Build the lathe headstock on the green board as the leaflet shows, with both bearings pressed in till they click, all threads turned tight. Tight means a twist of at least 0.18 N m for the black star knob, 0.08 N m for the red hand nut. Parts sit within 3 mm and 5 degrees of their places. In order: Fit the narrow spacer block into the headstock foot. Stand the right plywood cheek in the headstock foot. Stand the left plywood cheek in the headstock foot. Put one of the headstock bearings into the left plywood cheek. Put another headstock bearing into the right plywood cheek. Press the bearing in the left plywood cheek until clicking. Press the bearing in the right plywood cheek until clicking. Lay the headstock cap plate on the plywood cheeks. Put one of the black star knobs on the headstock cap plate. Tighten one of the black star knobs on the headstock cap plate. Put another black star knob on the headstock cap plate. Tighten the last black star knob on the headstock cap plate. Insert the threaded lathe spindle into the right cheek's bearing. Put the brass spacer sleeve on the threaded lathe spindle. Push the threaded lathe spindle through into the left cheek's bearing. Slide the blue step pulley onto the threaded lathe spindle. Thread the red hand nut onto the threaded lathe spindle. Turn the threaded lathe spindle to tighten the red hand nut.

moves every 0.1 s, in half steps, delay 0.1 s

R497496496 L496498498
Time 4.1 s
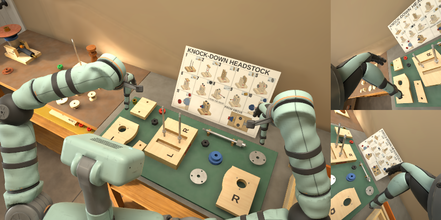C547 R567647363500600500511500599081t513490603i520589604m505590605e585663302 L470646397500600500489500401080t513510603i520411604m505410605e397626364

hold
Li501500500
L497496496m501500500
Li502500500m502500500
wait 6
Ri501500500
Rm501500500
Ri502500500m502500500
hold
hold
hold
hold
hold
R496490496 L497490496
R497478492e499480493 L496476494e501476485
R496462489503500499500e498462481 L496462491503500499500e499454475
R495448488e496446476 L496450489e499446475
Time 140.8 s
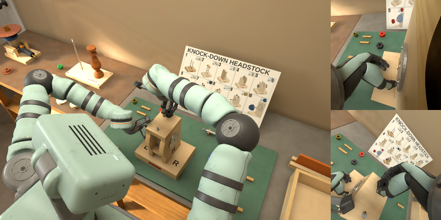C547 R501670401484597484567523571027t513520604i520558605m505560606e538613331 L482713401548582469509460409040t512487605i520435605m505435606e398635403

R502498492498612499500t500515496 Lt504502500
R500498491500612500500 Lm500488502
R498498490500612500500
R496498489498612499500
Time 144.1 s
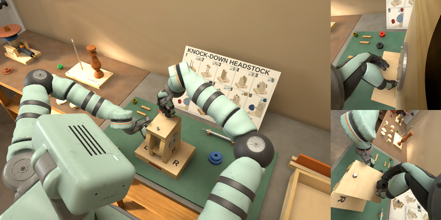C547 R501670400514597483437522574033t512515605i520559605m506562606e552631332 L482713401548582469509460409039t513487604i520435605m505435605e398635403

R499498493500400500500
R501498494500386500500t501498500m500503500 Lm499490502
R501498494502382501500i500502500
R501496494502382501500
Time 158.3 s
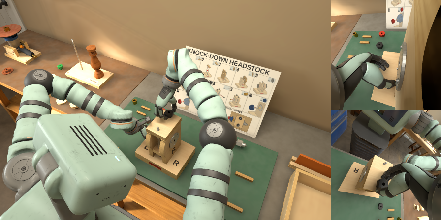C547 R501671400520597510414522455027t515519605i521557606m506559605e534630341 L482713400548582469509460409039t512486605i520435605m505434605e397635403

R496496503501610503500 Lm500490503
R498496504501608503500 Lt502503500
R500496504501608503500
R501496503502608501500t500518495i499493498m500496499e528494480
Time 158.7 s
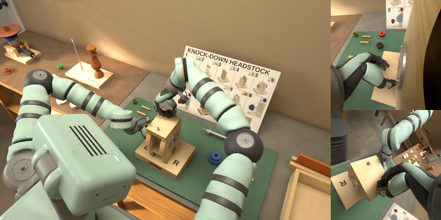C547 R501671400521597492409523534027t514519605i520557605m505559604e548632335 L482713400548582469509460409038t513486605i520435605m505434605e397635403

R501496503500594500500
R502496501501554503500 Lt502503500m500490502
R500496500
Lt501503500m499491502
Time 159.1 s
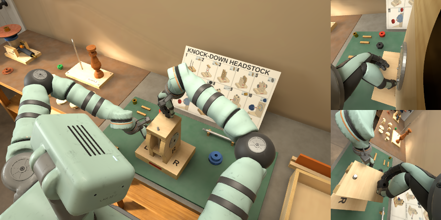C547 R501671400512598482447522582026t512520605i520557605m505560605e553631331 L482713400548582469509460409039t513486605i520435605m506434606e398635403

hold
Rt501511497i499495499m500497499 Lt501503500
R500496500498496499500t500503500i500499500m500499500
R500496500498490499500t500499500i500501500m500501500
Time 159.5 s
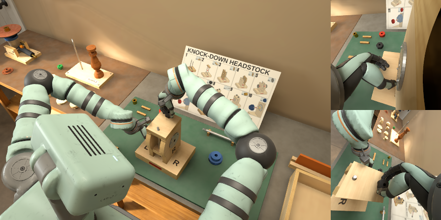C547 R501671400511598482447522582027t512519604i520557605m505560605e553631331 L482713400548582469509460409039t513486605i520435605m505434606e398635403

R500496500500484500500t500499500i500501500m500502500 Lt501503500
R501498498500478500500t500499500i500502500m500503500
R502498496500462500500t499499500i500503500m500503500
R500498496500442500500t499494499i500507500m500506500 Lt501503500m500490501
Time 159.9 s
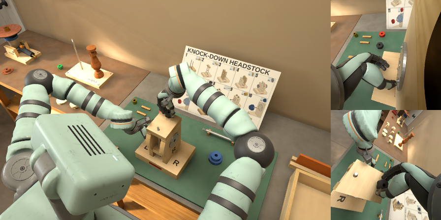C547 R501671400514598483439522576031t513516605i520559605m505562605e552631332 L482713400548582469509460409039t513487604i520435605m505435606e398635403

R499498497499418502500t500494499i500507500m500504500
R500498496500400500500t500496499
R501498494500392500500t501499500
R501498494500390500500
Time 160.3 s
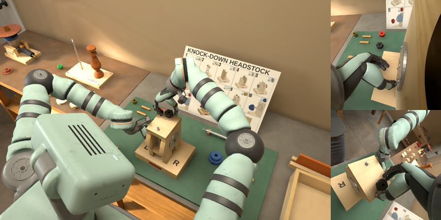C547 R501671400522598495404522518043t512511604i520566605m505566605e547633335 L482713400548582469509460409040t512487604i520435605m506435605e398635403

R501498494502390501500
R501498494502390501500t500501500
R503498495500390500500
R503498495501392498500
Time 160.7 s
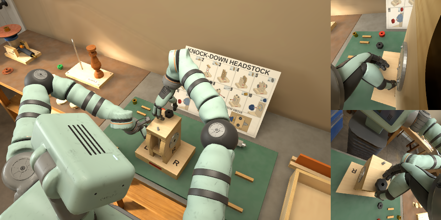C547 R501671400517598513422521441043t513511604i520566605m505566605e533630341 L482713400548582469509460409040t513487604i520435605m506434605e398635403

R505496494503392499500
R505496494503392499500 Lm499490502
R506498496501392498500
R506498496501392498500
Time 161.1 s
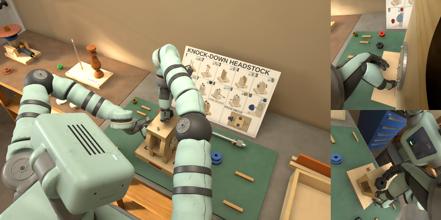C547 R501671400501598522490522403042t512512604i520566605m505566605e517627343 L482713400548582469509460409040t513487604i520435605m506434605e398635403

R507498495501392498500 Lt501502500
R507500495500392500500 Lm499491503
R505498498500394500500
R504498500502394501500 Lt502502501
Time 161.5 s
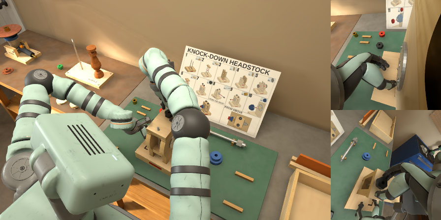C547 R501671400485598516565522427042t512512604i520566605m505566605e515620341 L482713400548582469509460409039t512487604i520435605m505434605e398635403

R504498500502394501500e541476480
R502496501502394501500
R502496501500394500500
R502496501500394500500 Lm499490502
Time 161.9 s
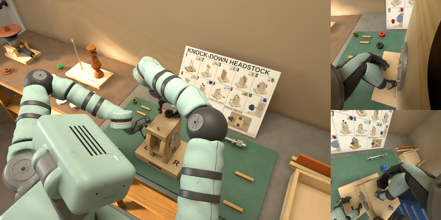C547 R501671400478598500598522498042t512512604i520566605m505566605e524614336 L482713401548582469509460409039t513487605i520435605m505435605e398636403

R502498501502394501500
R500498500501396503500
R499498502499396502500 Lt501501500
R500498500500408500500 Lm499490502
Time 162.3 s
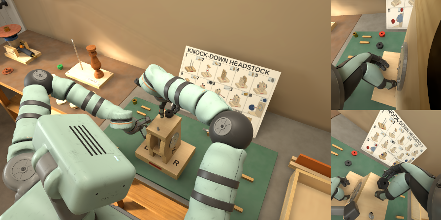C547 R501671400483598486575522563042t512512604i520566605m505566605e536612331 L482713400548582469509460409039t513487605i520435605m505435605e398636403

R501498498502450501500
R501496498501486503500
hold
hold
